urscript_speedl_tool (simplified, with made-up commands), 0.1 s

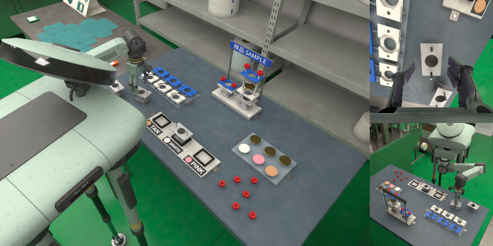R -219 809 1006, 0 100 0, -54 0 -84, 75. Base. Camera 899, 0 73 68, 100 0 0

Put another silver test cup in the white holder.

speedl(in_tool([-0.001, 0.001, 0.080, 0.00, 0.00, 0.00]), a=5)
rq_move(95)
set_base([0.000, 0.000, 0.00])
